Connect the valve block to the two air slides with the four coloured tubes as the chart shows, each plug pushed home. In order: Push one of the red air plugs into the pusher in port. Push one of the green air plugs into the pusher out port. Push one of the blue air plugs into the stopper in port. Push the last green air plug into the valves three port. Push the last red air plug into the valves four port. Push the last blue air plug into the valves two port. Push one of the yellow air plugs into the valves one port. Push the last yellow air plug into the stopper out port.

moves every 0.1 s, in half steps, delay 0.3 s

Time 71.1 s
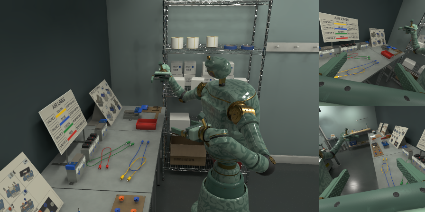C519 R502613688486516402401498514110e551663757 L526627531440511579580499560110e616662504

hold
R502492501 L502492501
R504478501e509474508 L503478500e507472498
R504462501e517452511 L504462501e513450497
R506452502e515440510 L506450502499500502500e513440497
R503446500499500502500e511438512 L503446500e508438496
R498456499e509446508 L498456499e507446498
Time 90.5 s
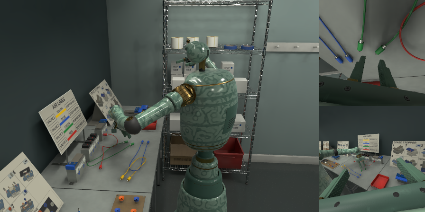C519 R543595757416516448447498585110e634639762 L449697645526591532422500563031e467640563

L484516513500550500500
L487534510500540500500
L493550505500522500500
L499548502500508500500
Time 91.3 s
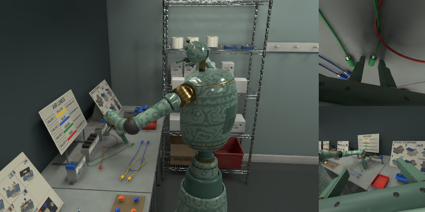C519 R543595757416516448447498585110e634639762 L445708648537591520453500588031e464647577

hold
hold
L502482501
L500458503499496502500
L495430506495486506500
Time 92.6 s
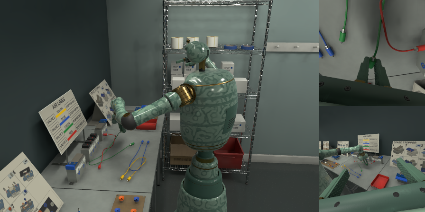C519 R543595757416516448447498585110e634639762 L439692656504597522412493547014e461639575

L476498535515418513500
L478498533516418508500
L479500535520418504500
L481502536521418499500
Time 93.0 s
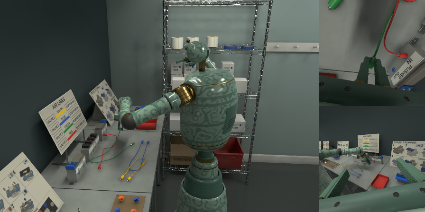C519 R543595757416516448447498585110e634639762 L434692664476594523403478487014e460641579

L482504534521420497500
L482506534519420495500
L482508534521420497500
L474520531520428498500
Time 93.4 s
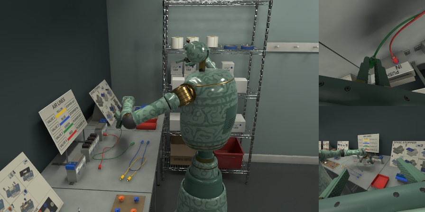C519 R543595757416516448447498585110e634639762 L429692672462591516431483430014e460645589

L468534526517440498500
L469540516511464499500
L474536507504486501500
L486522501
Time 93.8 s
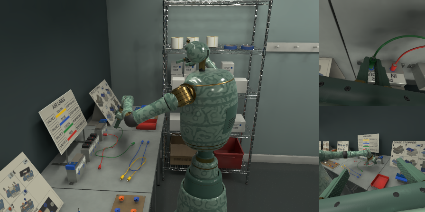C519 R543595757416516448447498585110e634639762 L424696679458590506480497402014e461648603

hold
hold
hold
L484500494501500498500
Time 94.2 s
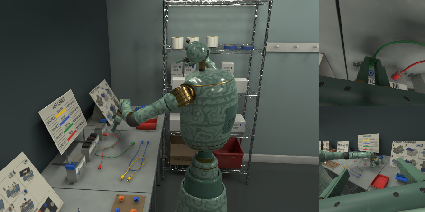C519 R543595757416516448447498585110e634639762 L419702681457590504491500400014e463650609

L468500492501500496500
L465498495
L470498499
L474498500500502500500
